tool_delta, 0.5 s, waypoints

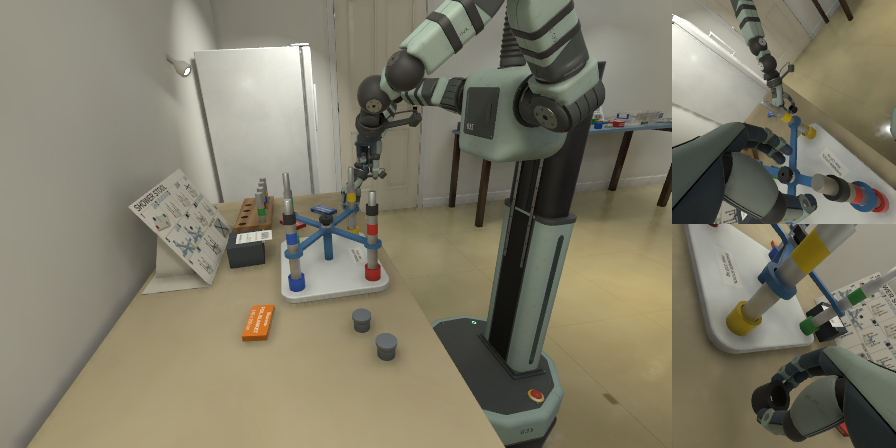R 40 438 1165, 1 100 0, -77 1 -64, 25, tips 13 20 104, 20 59 106, 5 58 105, -9 35 48. L 77 199 773, 2 100 0, 14 -1 -99, 45, tips 13 -10 104, 20 -69 105, 5 -68 105, -8 -33 55. Base. Camera 521, -2 40 92, 100 5 0

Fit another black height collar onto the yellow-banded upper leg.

R526525382500500483485t501511497i499494499m500495499r500501499 L500500500500500500499t500500500i500500500r500500500
